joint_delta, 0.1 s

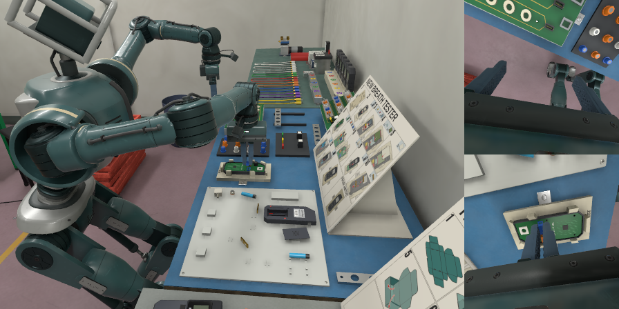R joints 103 12 -103 83 -76 82 -13, 477 -6 55, 0 0 -100, -99 14 0, 7. L joints -26 117 34 112 114 -86 35, 387 343 146, 0 0 -100, 0 -100 0, 110. Torso joints 269. Base. Camera 404 -881 567, 3 87 -49, 100 -6 -5

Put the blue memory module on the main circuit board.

R493489495487497494523498 L500499500500500500500500 B500500500
